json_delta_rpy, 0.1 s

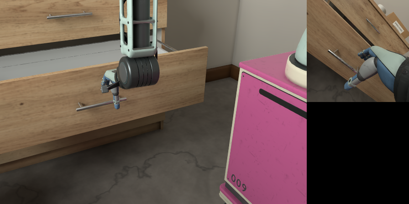R 683 -451 140, 2 -38 -92, 3 -92 38, 81, tips 13 -10 103, 18 89 104, 3 90 105, -11 90 102, -24 88 86. Camera 935 338 548, -40 -79 -47, -89 45 0

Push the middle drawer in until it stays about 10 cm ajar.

{}
